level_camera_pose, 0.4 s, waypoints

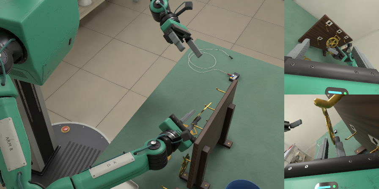R 168 899 770, 64 6 77, 66 46 -59, 18. L 160 773 958, 46 23 -86, -59 -64 -49, 110. Camera 1064, 0 72 70, 100 0 0
R542725442564506577566546441018 L540693489546523414441436451110

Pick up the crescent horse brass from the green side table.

R542724442565506576566546440068 L540693490546523414440436452110
